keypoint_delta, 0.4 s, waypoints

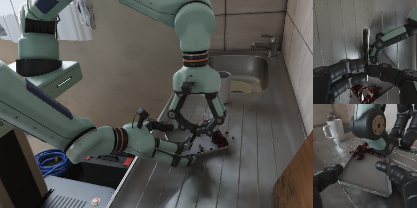R 17 430 590, 79 40 47, 46 12 -88, 86, tips 0 -59 176, 15 31 176, -15 67 177. L 67 383 547, -2 99 -14, -94 3 34, 0, tips 0 13 159, 15 -9 160, -15 -8 160. Camera 469, -5 47 88, 99 11 0

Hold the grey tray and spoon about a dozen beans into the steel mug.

R499502504509511481495496507t500523498i500500500m500461498 L507492485484500526492504521t500496497i500501500m500504498
